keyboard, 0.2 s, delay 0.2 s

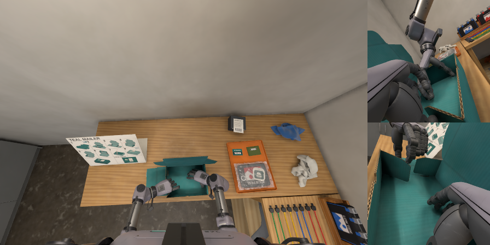R 81 975 -74, -24 94 -23, -83 -8 55, 96, tips 15 -15 121, 26 105 125, 5 106 125, -16 106 122, -40 102 103. L -63 931 -104, 49 87 9, -81 49 -32, 28, tips 15 -17 108, 24 -76 110, 5 -44 74, -11 -40 66, -27 -38 59. Base. Head 0 69. Camera 1793, 0 93 36, 100 0 0

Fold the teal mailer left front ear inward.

R> x5 L> d14 f2 s10 k4 e2 j1 x1 thumb 0 1 1
